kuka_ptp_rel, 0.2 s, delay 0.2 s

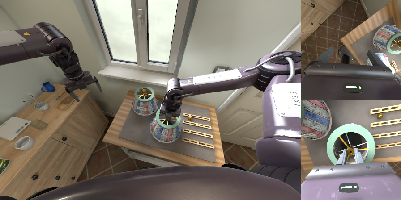R joints 100 36 -120 114 -67 -14 9, 443 -160 237, 19 -8 -98, -39 -92 0, 23. L joints 124 42 -127 90 -78 25 162, 533 282 400, 0 0 -100, 49 -87 0, 110. Torso joints 932. Base. Camera 133 -8 807, 62 -7 -78, -11 -99 0

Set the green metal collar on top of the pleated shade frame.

R: PTP_REL {A1 -0.60, A2 -0.17, A3 -0.25, A4 -0.41, A5 0.48, A6 -0.50, A7 -0.24}
R: GRIP(0.0)
